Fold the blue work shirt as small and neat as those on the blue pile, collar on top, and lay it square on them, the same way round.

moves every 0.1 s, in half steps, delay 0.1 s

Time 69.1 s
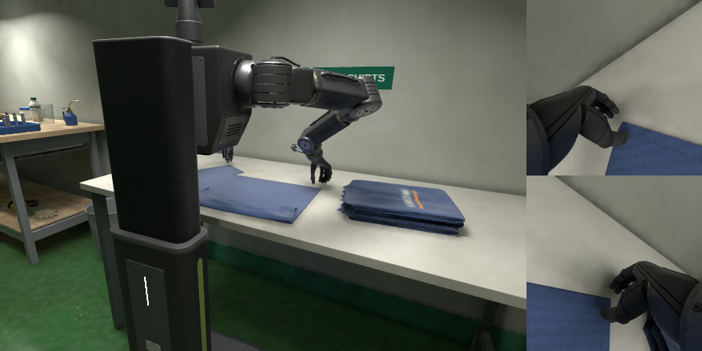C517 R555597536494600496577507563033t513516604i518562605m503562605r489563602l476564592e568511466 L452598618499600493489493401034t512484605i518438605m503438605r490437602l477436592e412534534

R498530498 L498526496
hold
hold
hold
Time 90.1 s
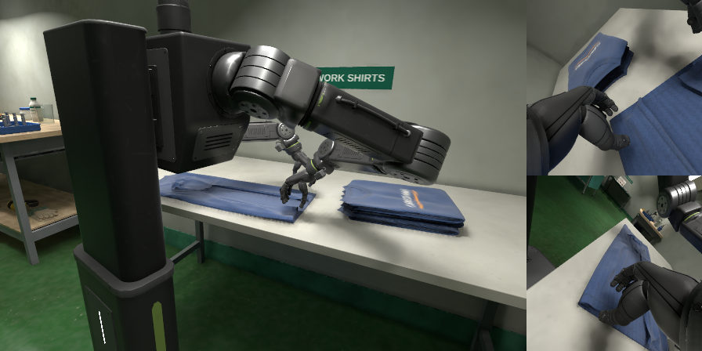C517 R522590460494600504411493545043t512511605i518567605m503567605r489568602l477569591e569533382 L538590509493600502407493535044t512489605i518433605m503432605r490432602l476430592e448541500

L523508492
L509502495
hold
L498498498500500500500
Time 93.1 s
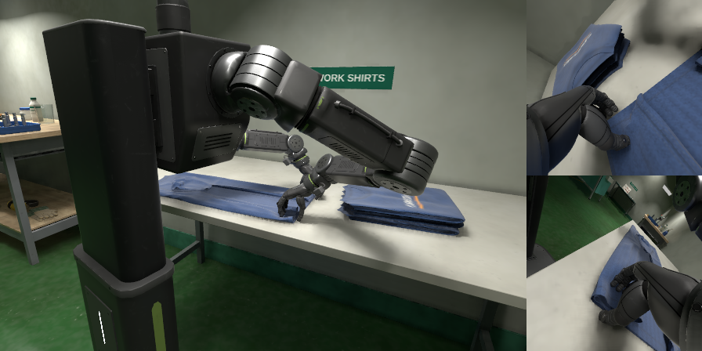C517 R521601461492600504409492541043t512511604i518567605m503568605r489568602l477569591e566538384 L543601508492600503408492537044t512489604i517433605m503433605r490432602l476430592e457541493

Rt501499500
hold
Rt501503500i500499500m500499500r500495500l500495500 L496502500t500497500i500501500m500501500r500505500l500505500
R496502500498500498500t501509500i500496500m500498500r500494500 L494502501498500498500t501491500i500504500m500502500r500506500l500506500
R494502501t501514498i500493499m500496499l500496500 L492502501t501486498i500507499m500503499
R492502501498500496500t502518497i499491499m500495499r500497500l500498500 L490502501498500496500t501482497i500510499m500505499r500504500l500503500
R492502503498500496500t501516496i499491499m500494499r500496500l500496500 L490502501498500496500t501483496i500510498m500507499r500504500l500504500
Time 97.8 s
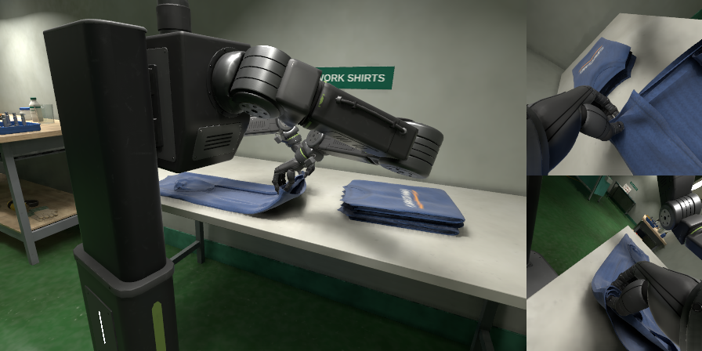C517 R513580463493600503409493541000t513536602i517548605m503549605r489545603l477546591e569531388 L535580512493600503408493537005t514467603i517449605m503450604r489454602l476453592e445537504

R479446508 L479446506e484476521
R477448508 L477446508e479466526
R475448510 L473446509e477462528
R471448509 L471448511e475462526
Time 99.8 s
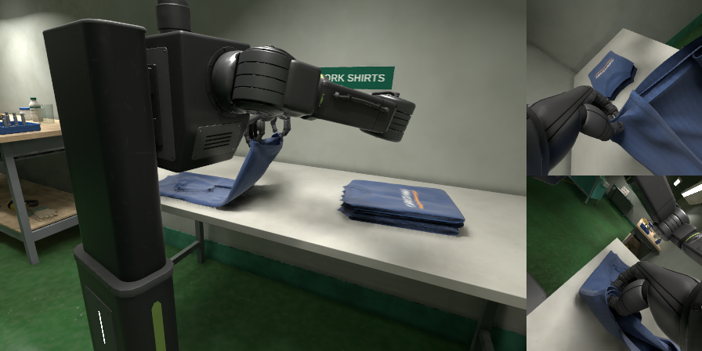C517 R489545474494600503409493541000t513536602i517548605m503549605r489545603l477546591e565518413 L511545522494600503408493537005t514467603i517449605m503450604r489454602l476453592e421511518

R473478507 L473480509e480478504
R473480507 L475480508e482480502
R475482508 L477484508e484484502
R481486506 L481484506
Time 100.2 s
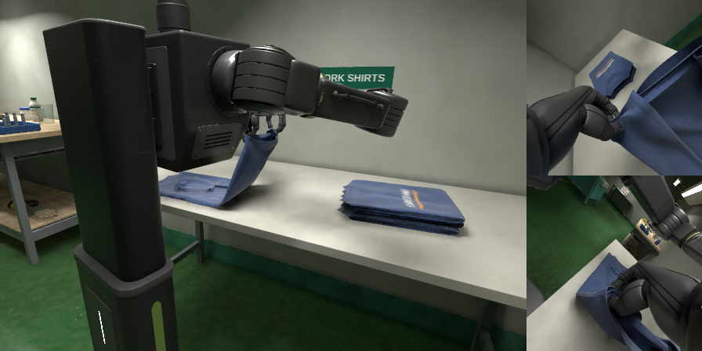C517 R485542475494600503409493541000t513536602i517548605m503549605r489545603l477546591e563516417 L507542524494600502408493537005t514467603i517449605m503450604r489454602l476453592e417508519

R488492503
L494494499
hold
hold
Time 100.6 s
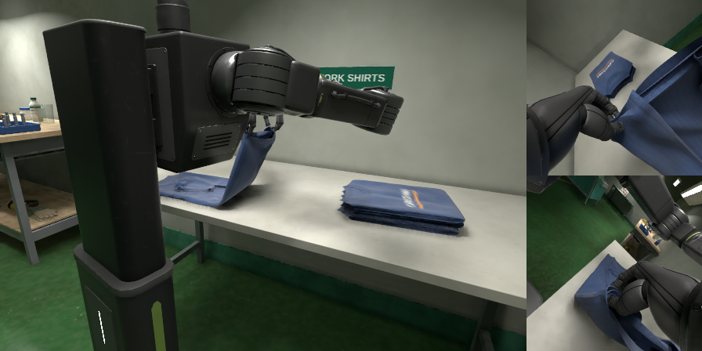C517 R484541476493600503409493541000t513536602i517548605m503549605r489545603l477546591e562516419 L505541525493600502408493537005t514467603i517449605m503450604r489454602l476453592e416507519

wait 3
R502500496
hold
hold
R500498496
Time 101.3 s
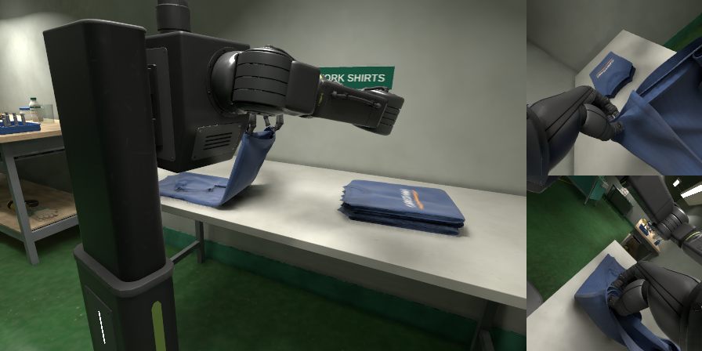C517 R484541476493600503409493541000t513536602i517548605m503549605r489545603l477546591e562516418 L505541525493600502408493537005t514467603i517449605m503450604r489454602l476453592e416507519

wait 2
B499502500
B498509500
B495519500
B492531500
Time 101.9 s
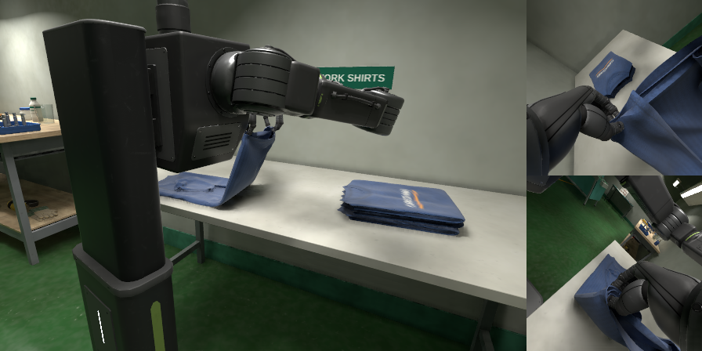C517 R483541476493600503409492541000t513536602i517548605m503549605r489545603l477546591e559516420 L504541525493600503408492537005t514467603i517449605m503450604r489454602l476453592e413507521

B490541500
B488549500
B486555499
B484560499
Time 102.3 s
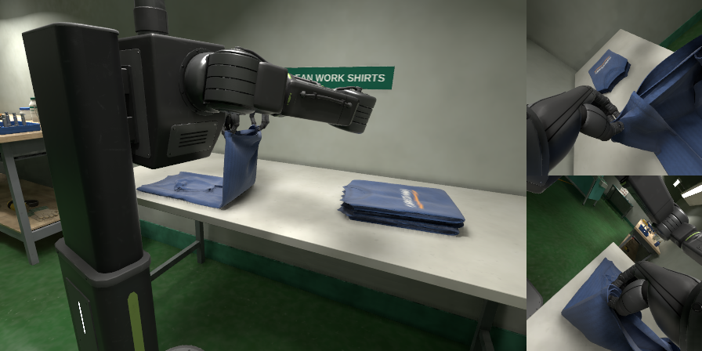C517 R465541484493600503409493541000t513536602i517548605m503549605r489545603l477546591e540516428 L486541533493600502408493537005t514467603i517449605m503450604r489454602l476453592e394507529

B484563500
B484564500
B485562500
B485558499
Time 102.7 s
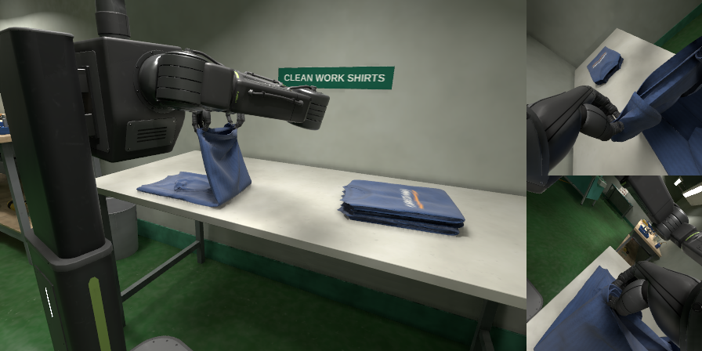C517 R440541495493600503409493541000t513536602i517548605m503549605r489545603l477546591e515516439 L461541544493600502408493538005t514467603i517449605m503450604r489454602l476453592e369507540

B487552500
R503498494500500500500 B488545500
B491536500
B493525499
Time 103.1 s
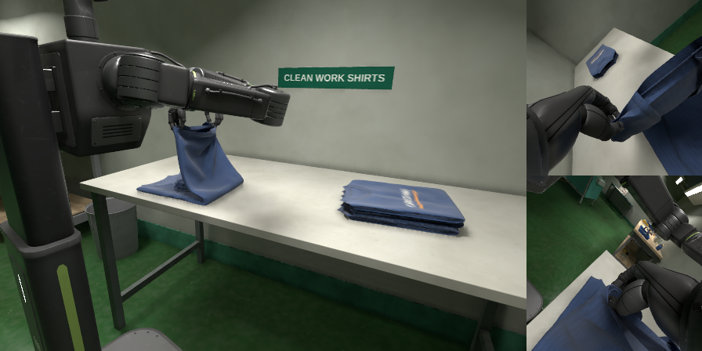C517 R419541503494600503409493541000t513536602i517548605m503549605r489545603l477546591e497516446 L441541553494600502408493538005t514467603i517449605m503450604r489454602l476453592e351507547

B497514500
hold
hold
hold
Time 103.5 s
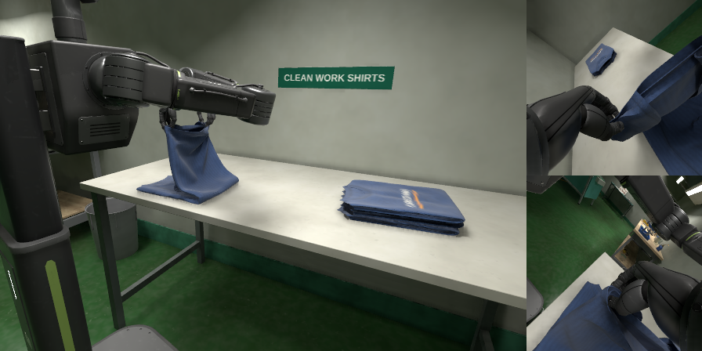C517 R415541506494600503409493541000t513536602i517548605m503549605r489545603l477546591e494516448 L436541555493600502408493538005t514467603i517449605m503450604r489454602l476453592e348507549

hold
hold
hold
hold
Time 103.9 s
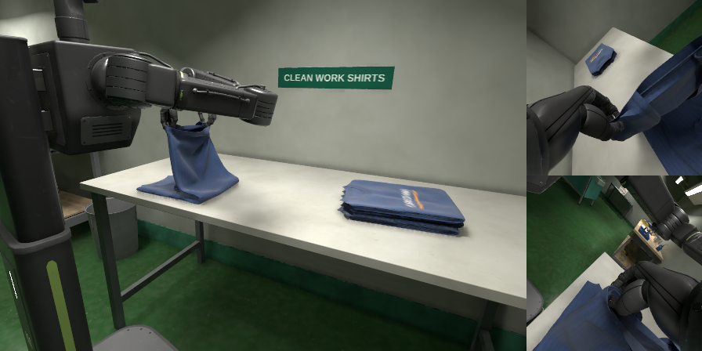C517 R415541505494600503409493541000t513536602i517548605m503549605r489545603l477546591e493515448 L436541555493600502408493538005t514467603i517449605m503450604r489454602l476453592e347507549

hold
hold
hold
hold
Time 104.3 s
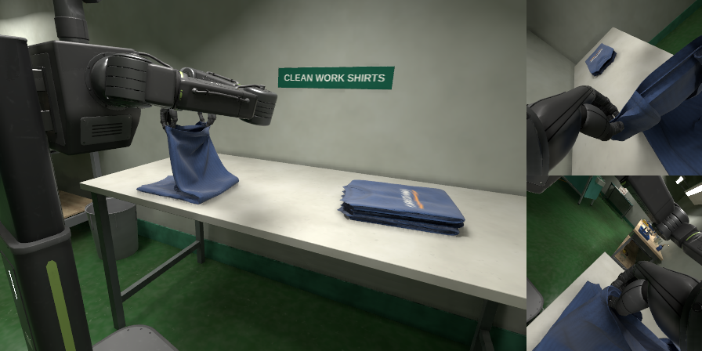C517 R415541505494600503409493541000t513536602i517548605m503549605r489545603l477546591e493516448 L437541555493600502408493538005t514467603i517449605m503450604r489454602l476453592e347507549

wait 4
R494504499500500498500 L494502499500500498500
R488508501498502498500 L488506503500498498500
R482512502498502496500 L481512506498498496500
R478514504498502496500 L477514508498496496500
R475516506499502494500 L477516510499496494500
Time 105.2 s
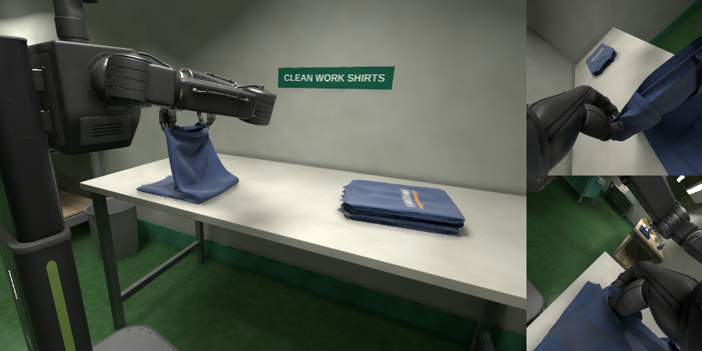C517 R413543506495600502409495542000t513536602i517548605m503549605r489545603l477546591e492516450 L435543555495600502407494537005t514467603i517449605m503450604r489454602l476453592e344508549

R473518505499504494500 L475516510499496494500
R473520505499504494500 L475520512497498494500
R471522505497504494500 L473522511497498494500
R471524507497504494500 L473524511497496494500
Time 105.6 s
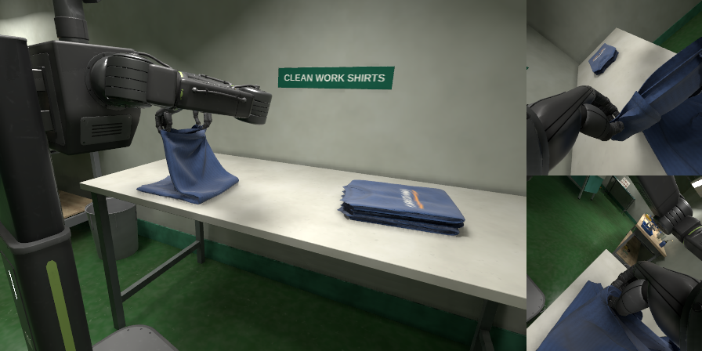C517 R409546507498600501410498544000t513536602i517548605m503549605r489545603l477546591e489516455 L431546557498600501407498535005t514467603i517449605m503450604r489454602l476453592e339511548

R469526507497504494500 L471526511499496492500
R469530507497504492500 L471528511499496492500
R469532507497502492500 L469532511497496492500
R469534509497502492500 L469534511497498492500
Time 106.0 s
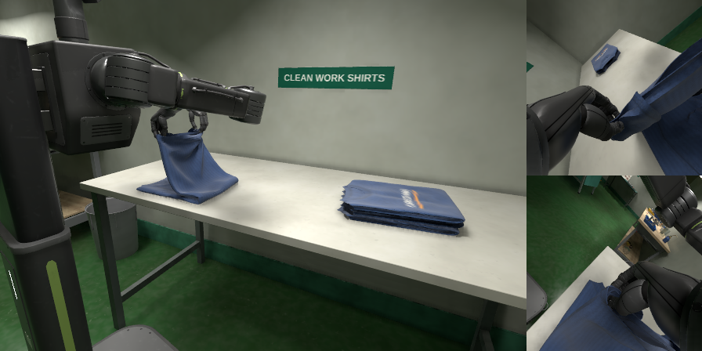C517 R404551509503600498411503546000t513536602i517548605m503549605r489545603l477546591e484517459 L426550560503600499406503533005t514467603i517449605m503450604r489454602l476453592e333513547

R469536509497502492500 L469536513497498492500
R467538509497502492500r500499499 L469538513497498492500
R467540509497502492500 L469540513497498492500
R467542509497500492500 L469542513497498492500
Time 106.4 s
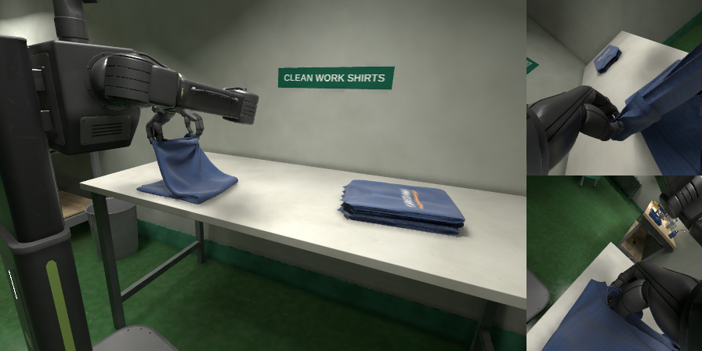C517 R399557511507600496412508546000t513536602i517548605m503549605r489545602l477546591e479518464 L421557562508600497406508532005t514467603i517449605m503450604r489454602l476453592e328517546

R469544509497502492500 L469544513497498492500
R471544509497502492500 L471544511497498490500
R471544507497502492500 L473546509499498490500
R473546507497500492500 L475546508499500490500e481516490
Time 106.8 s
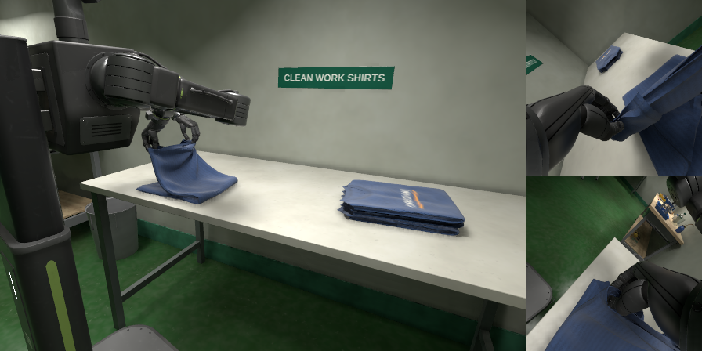C517 R394564513512599493413514547000t513536602i517548605m503549605r489545602l477546591e473521468 L417564564513599495406514531005t514467603i517449605m503450604r489454602l476453592e323520543

R475546506497500492500 L475546508497500492500
R477546508497500492500 L477546508497500492500
R477546506497500492500 L477548508497500492500
R479546506497500492500 L479546506499500492500
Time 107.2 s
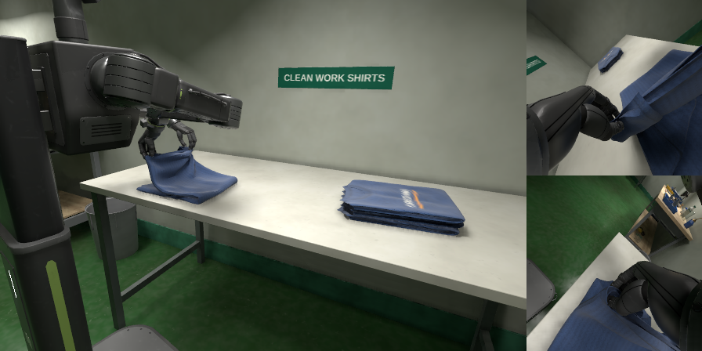C517 R390572514517598491414519546000t513536602i517548605m503549604r489545602l477546591e467524471 L413572566518598494407519531005t514467603i517449605m503450604r489454602l476453592e320523542

R482546504497500492500 L482546504499500492500
R483542504497500494500e465534505 L483542504499500492500
R485540505497500494500e468534503 L486542503497498492500
R488538503497500494500m501496499 L486538503497498492500
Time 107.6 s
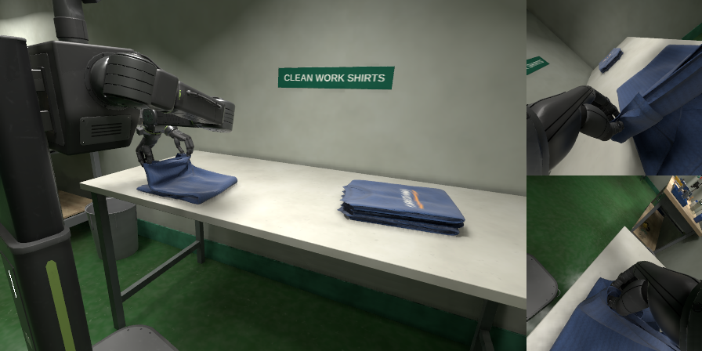C517 R387580516522597488414525546000t513536602i517548605m503549604r489545602l477546591e462528473 L409580568523597492408524530005t514467603i517449605m503450604r489454602l476453592e319527540

R488536501497500492500 L488536501497500492500
R490534501497500492500 L488534503499500492500
R490532501497500492500l500499500 L490532501499500492500
R492530501497500494500m500496498 L492528501499500492500
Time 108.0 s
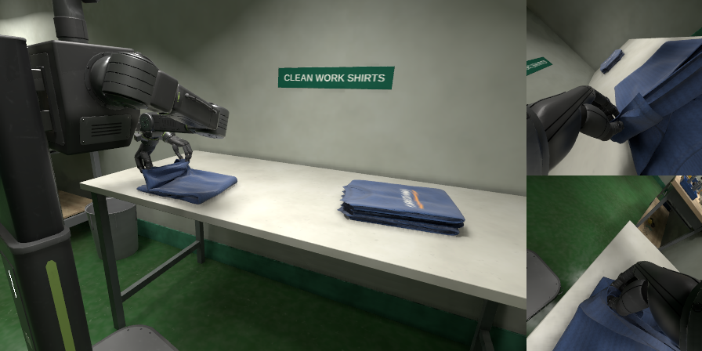C517 R386586516525596486416529545000t513536603i517548605m504549605r489545602l477546591e457531474 L408586568527596491409529530005t514467603i517449605m503450604r489454602l476453592e319530539

R494526501499500494500e476520502 L494526499499500492500
R496522502499500494500e476526498 L494524499499500494500
R496520500499500494500e478526496 L496520498499500494500
Re484518496 L496514498
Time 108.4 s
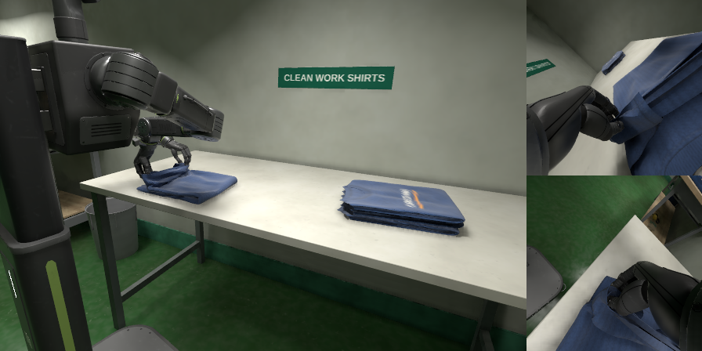C517 R385590517529594484417533545000t513536603i517548605m503549605r489545602l477545591e453534474 L407590569531594490410533530005t514467603i517449605m503450604r489454602l476453592e319533537

R498506498
hold
hold
hold
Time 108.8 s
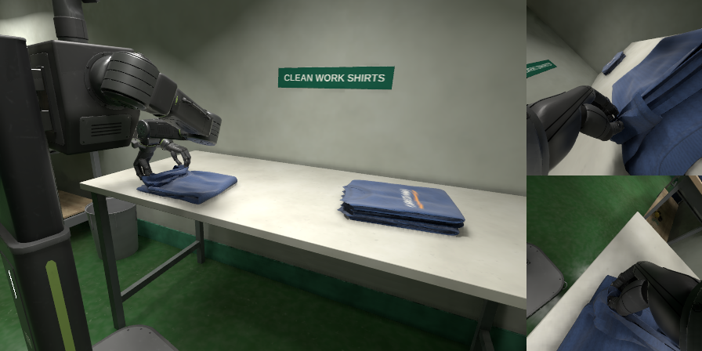C517 R384591517530594484417534544000t513536603i517548605m503549605r489545602l477545591e452535473 L406592568533594490411534530005t514467603i517449605m503450604r489454602l476453592e319534537

hold
R498502498 L498500498
R496506500498500498500 L494504499498500498500
R494510503496500496500 L492508501498500496500
R489512505497500494500 L490512501
R489514505497500492500 L490514501499500494500
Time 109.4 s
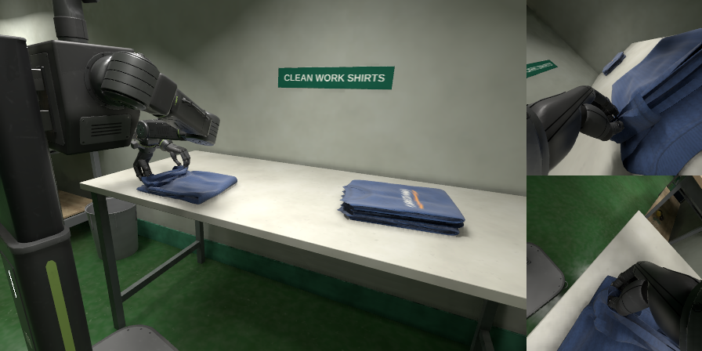C517 R384593518532593483418536544000t513536603i517548605m503549605r489544602l477545591e450535474 L405593569534593489411536529005t514467603i517449605m503450604r489454602l476453592e319535537

R489514505497500492500 L488516501
R489514505497500492500 L488514501499500494500
R489514505497500492500 L488514501
R491512505497500494500 L490512501498500496500
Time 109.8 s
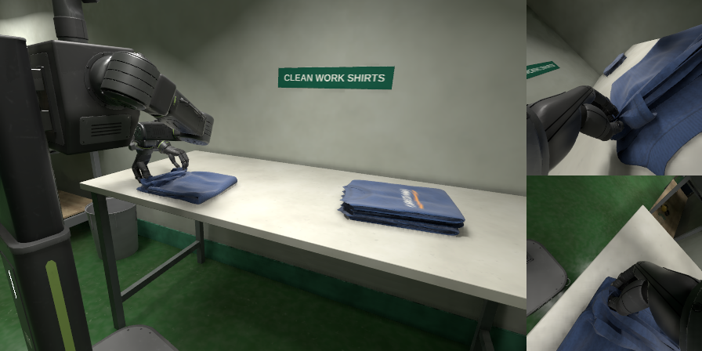C517 R382595519536591480420541543000t513536603i517548605m503549605r489544602l477545591e445535476 L404595570537592488413539529005t514467603i517449605m503450604r489454602l476453592e319537536

R492510503 L492510501498500496500
R496506502498500496500 L494506499
R498502498500500498500
R500500498
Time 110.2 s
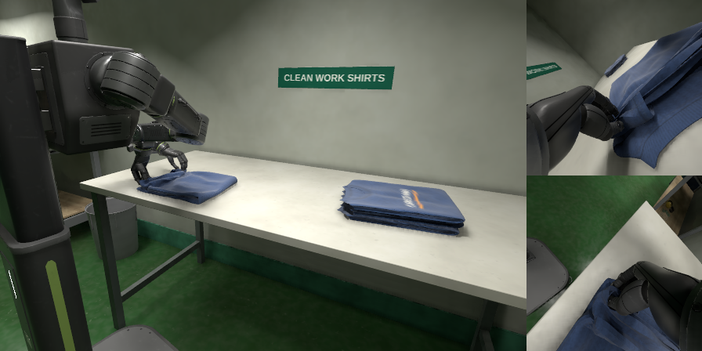C517 R381597520539590479421544542000t513536603i517548605m503549605r489544602l477545591e442535476 L402597570539591487413541529005t514467603i517449605m503450604r489454602l476453592e320538535

hold
R500498498
L500498498
R496498498504500504500t501510496i500493498m500497499l500501500 L498498500502500504500t501489496i500509497m501503499
R492496501507500513500t500502499i500498499m500500499r500504501l499505501 L492496501505500513500t500497499i500505499m500501500r500497500l500496500
R490496501508500517500t500492501i500504500m500505500r500508500l499508500 L490496503506500519500t499507501i500497500m500495501r500492500l500493500
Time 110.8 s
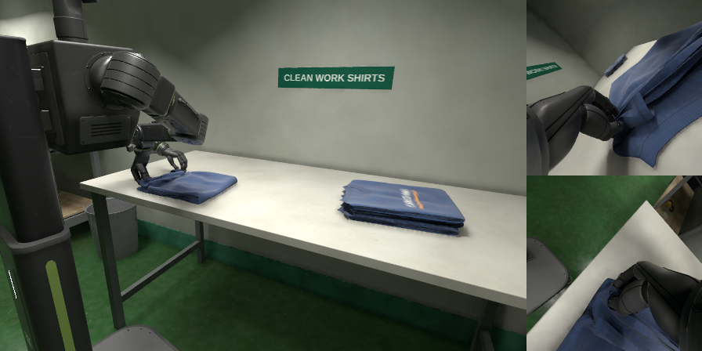C517 R380597520538591480420543543000t513535603i518548605m503549605r489544602l477546591e443536476 L402597570538592487413540529005t514467603i517449605m503450605r489454602l476453592e320537535

R490496501508500517500t499487502i500508501m500508501r500512500l500511500 L490494503506500519500t499511501i500494500m500494500r501493499l500490500
R492498501507500513500i500506501m500505501r500507500l500506500e511518487 L492496501505500515500t499509501i500495500m500495500r500493500l500494500
R494498501507500511500t500489501i500508500m500507500r500508500l500509500 L494496499505500513500t500509500i500493500m500494500r500492500l501492500e499482510
R494498499507500511500t500495500i500504500m500503500r500504500l500505500 L494498499505500511500t500504500i500497500m500497500r500494500l501495500
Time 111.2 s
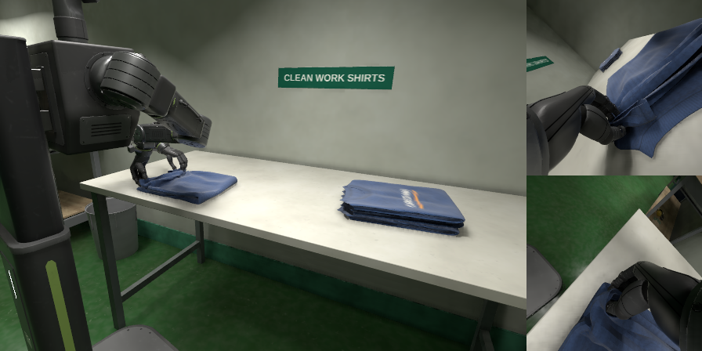C517 R379596521530594484417534544019t512524604i518555606m503555605r489555602l476556592e445538474 L400597571529595490409530530021t513477604i517444605m503444605r489445602l476443592e319535537

R494498499505500511500t500494500i500507500m500506500r500507500l500508500 L494496499505500511500t500506500i500494500m500494500r500493500l500493500
R496498500505500511500t500497500i500503500m500503500r500503500l500503500 L494496499503500510500t500504500i500497500m500496500r500496500
R494498499505500511500t500494500i500506500m500507500r500506500l500506500 L494496499503500510500t500506500i500494500m500494500r500494500l500494500
R490498501505502509500m500505500 L490496503503500510500
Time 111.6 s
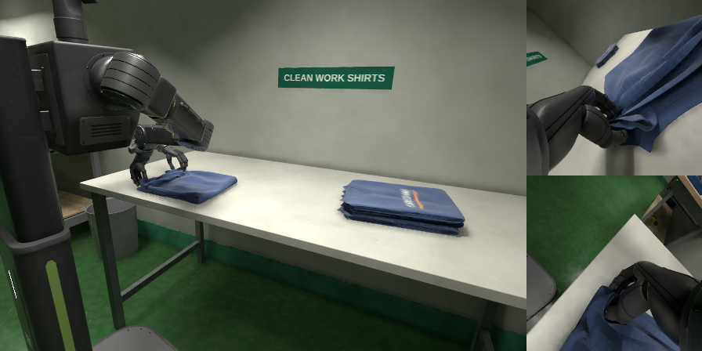C517 R378596521524596487415527545031t512518604i518561605m503561605r489562602l476564592e446540473 L399597571523597493408524530033t513483604i517438605m503438605r489438602l477436592e318532538

R483498504505504509500e491514493 L483498504
R477498508505506507500e483518492 L477498508503500506500
R473498509505506509500e475522492 L471498511501500506500
R469498509505508509500e475520494 L467498511503500508500
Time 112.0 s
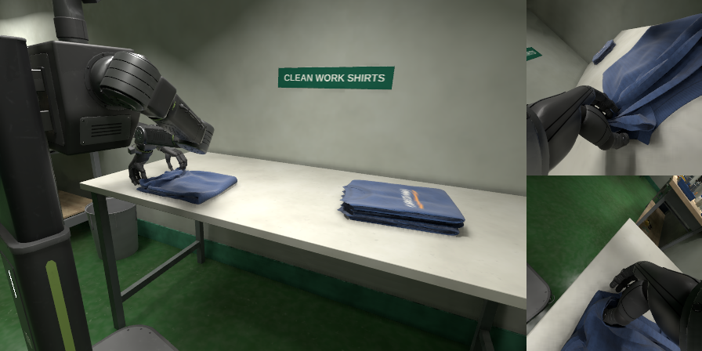C517 R375596523519598489415522548039t512514604i518565605m503566605r489566602l476567592e445543472 L396597573519598494407520531040t513486604i517435605m503435605r489434602l477432592e317531538

R469498511507508511500 L467496511503500508500
R473498509507510509500 L471496509503500508500
R477494508507510511500 L475492508503500508500
R481486506507512509500 L481484506503500508500
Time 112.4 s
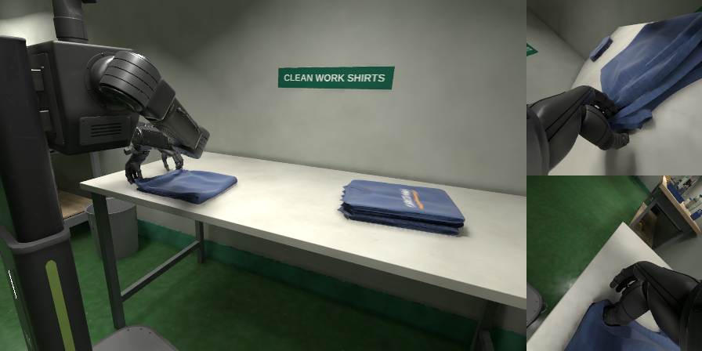C517 R370596525514599491416516552039t512514604i518565605m503566605r489566602l476567592e442545471 L391596575514599495406515531040t513487604i517435605m503435605r489434602l477432592e315529538

R483476504507512509500 L485474505503500508500
R488464503505510507500 L490464503503500508500
R492458501505510507500e508488505 L494458501
R494454499505508507500e513480509 L496456500501500506500
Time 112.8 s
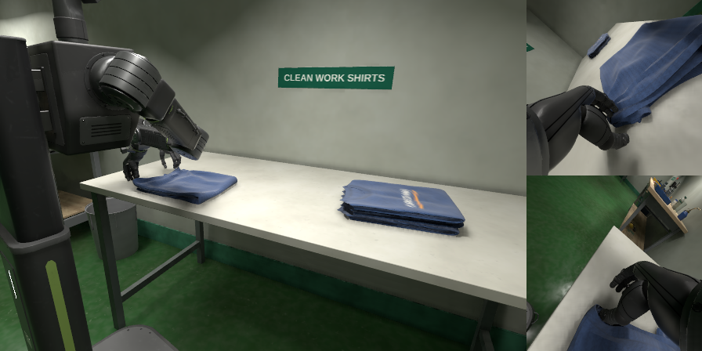C517 R367592526509599494419511558039t512514604i518565605m503566605r489566602l476567592e442545471 L388593576510599497405510531040t513487604i517435605m503435605r489434602l477432592e313526538

R498456498503508506500 L498456498501500506500
R498466496 L498466498
R500478496502504502500
hold
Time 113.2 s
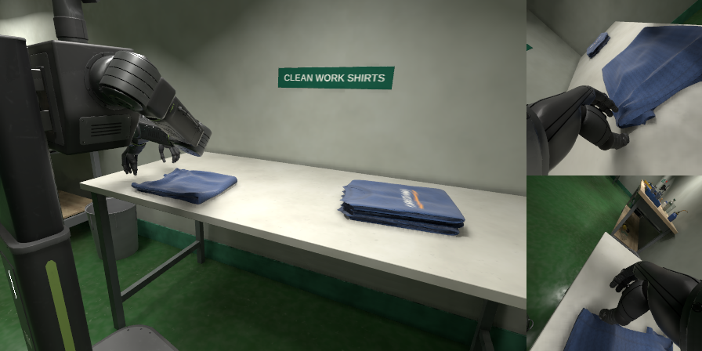C517 R366586526505600495421507561039t512514604i518565605m503566605r489566602l476567592e444542472 L388586576507600498405507531040t513487604i517435605m503435605r489434602l477432592e312523538

hold
hold
hold
R513498493500504500500t500495500i500505500m500505500r500505500l501505500 L500496496t500506500i500495500m500495500r500495500l500495500
R525496490502508500500t500489500i500511500m500510500r500511500l500510499 L502494496t500511500i500489500m500489500r500489500l500492499
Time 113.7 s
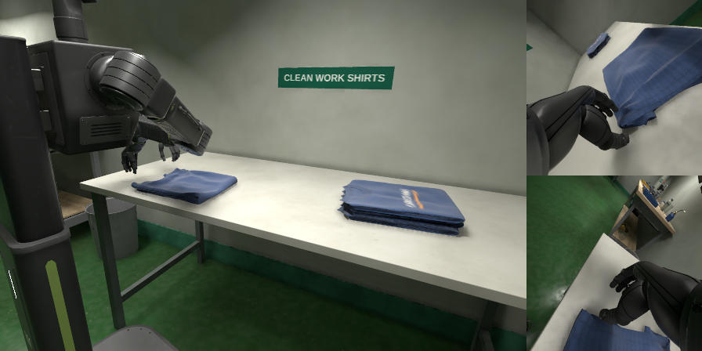C517 R366585526505600496422507562040t512513604i518565605m503566605r489566602l476568592e445542472 L388586576507600498405507531040t513487604i517434605m503434605r489434602l477432592e312523538

R540496486502514502500t500485500i500514500m500514500r500514500l500512497 L505494494t500516500i500485500m500485500r500485500l500489498
R546494484502516502500 L507494495t500517499i500484499m500483500r500483500l500488496
R550494483502518502500 L507494495502502502500t500514499m500486500r500489500l500489495
R554494481502520500500 L507492495r500494500l500492496
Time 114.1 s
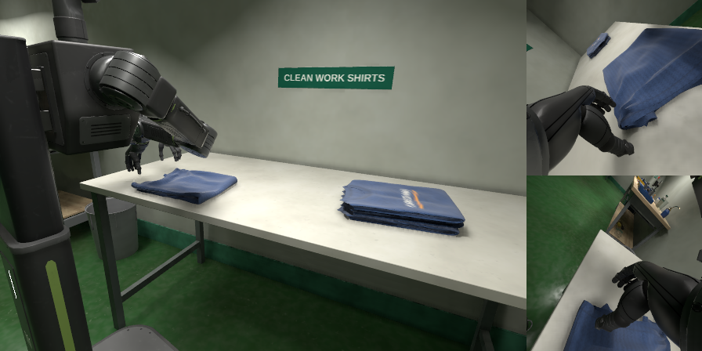C517 R372585524504600497427505568068t512499604i518580606m503580605r489580602l476580589e451544469 L388585576507600498405507531077t512505604i517416605m503416605r489415602l477418589e312523538

R558494480502522500500l500501500 L509492493i500496500r500496500
R562494478504524500500 L509492493
R567494476504524502500 L511492493500500502500
R571494475504526502500 L513492493
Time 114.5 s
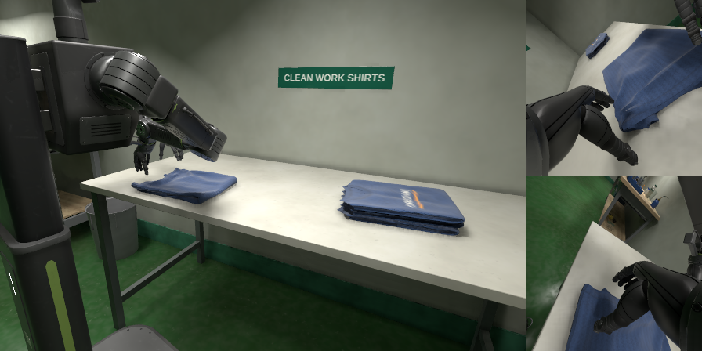C517 R382584522503600498436504576070t512497604i518580606m503581605r489581602l476582589e460546463 L389584575506600498405506532081t512511603i518411604m503410605r489410602l477412586e313522539

R575494473502528502500 L515494491
R577494471502528502500 L515494489502500502500
R581492472504530502500 L515494489502502502500
R583492470504530502500e558502445 L517494490
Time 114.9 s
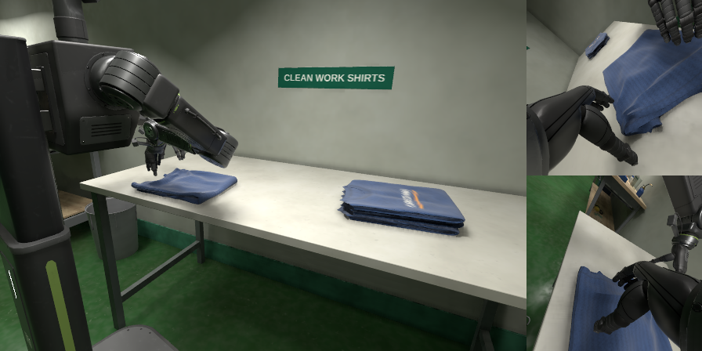C517 R394583518501600499448501586070t512497604i518580606m503581605r489581602l476582589e469548455 L392584574504600498405505532081t512511603i518411604m503410605r489409602l477412586e314522539

R585494468504532502500 L519496490
R587496468504532502500 L521496488
R590498466504532502500 L521498486502500502500
R592498465504532500500 L522498482
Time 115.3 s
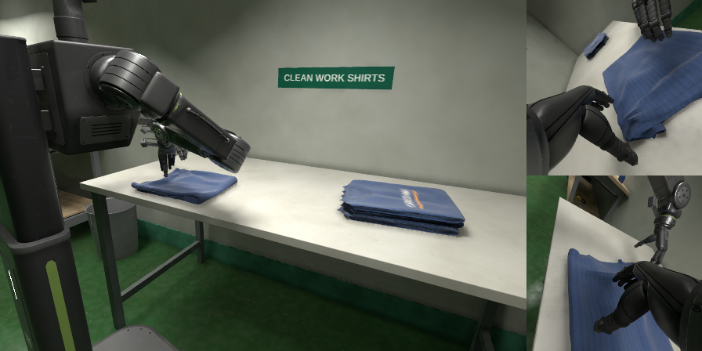C517 R408582513499600502464498593070t512497604i518580606m503581605r489581602l476582589e478549445 L395583573504600499406504533081t512511603i518411604m503410605r489409602l477412586e316523540

R592498463506532501500 L522498476
R594498463510530499500 L523498472
R594500463512530499500 L523500468
R594500463512530497500e543490414 L526500464
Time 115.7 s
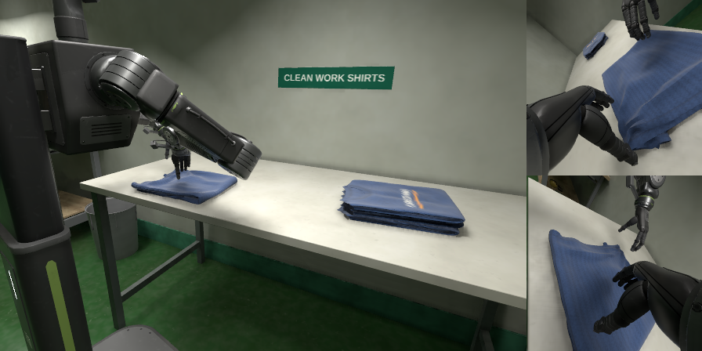C517 R423582508499600506481494598070t512497604i518580606m503581605r489581602l476582589e485549431 L398583570503600499406503533081t512511603i518411604m503410605r489409602l477412586e316523540

R594500461512528497500 L526502462500500502500
R594500461514528497500 L526500458e508498505
R594500461514528497500 L527500454e508496505
R592500463514528497500 L525500450
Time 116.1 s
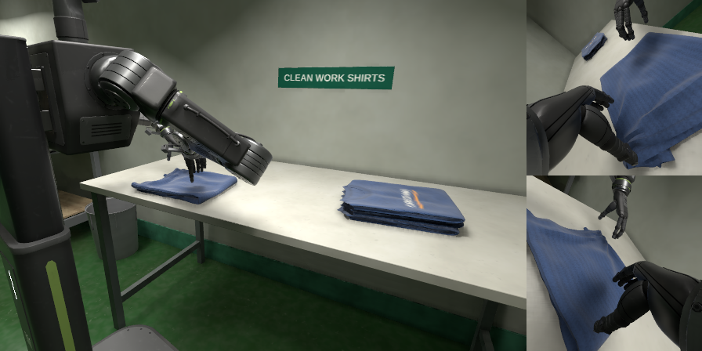C517 R438582502502599514497487599070t512497604i518580606m503581605r489581602l476582589e491547416 L403584564502600499406502533081t512511603i518411604m503410605r489409602l477412586e317523541

R590500463514526497500 L525502450
R588500462512526497500 L525504448500500500500
R586500464512526497500 L525504446
R584500464512526497500 L525504446502500502500
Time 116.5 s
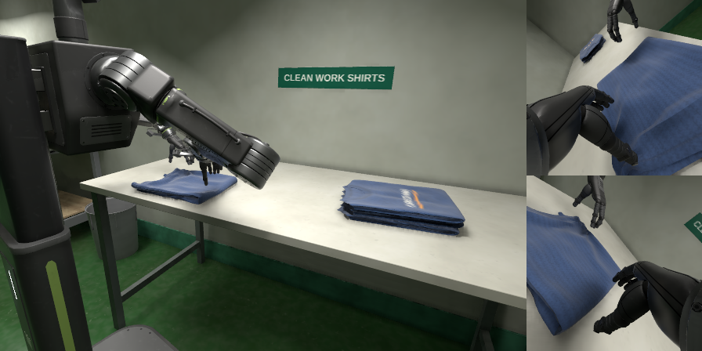C517 R453582497505598521512479597070t512497604i518580606m503581605r489581602l476582589e494543403 L407584556502600499405502533081t512511603i518411604m503410605r489409602l477412586e318523541

R582500466512524497500 L525502446
R578500467512522497500e508468440 L525502446
R573500469512522497500e507468446 L525504448
R569500469510520497500 L523504448
